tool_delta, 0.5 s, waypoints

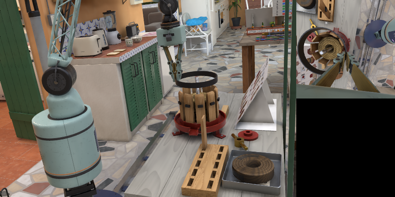R 87 409 1441, 2 100 -1, -93 2 36, 5. Base. Camera 690, -4 33 94, 99 13 0

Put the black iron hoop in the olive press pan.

R500500505502500500495 B500500500
